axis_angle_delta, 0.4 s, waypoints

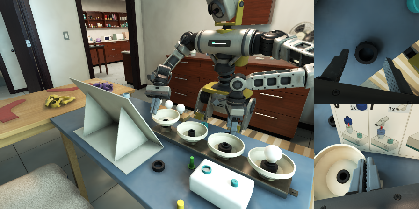R 513 -85 108, 64 27 -72, 39 -92 0, 3. L 326 195 41, 0 0 -100, -84 -54 0, 62. Base. Camera 999 422 450, -65 -65 -40, -69 72 -4

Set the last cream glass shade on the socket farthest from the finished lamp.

right position: 0.0 -0.1 -2.0; rotation: 0.00 0.00 1.00 0.5; gripper: 0.0
left position: 0.1 0.0 -2.3; rotation: 0.53 -0.44 -0.72 0.1; gripper: 5.9
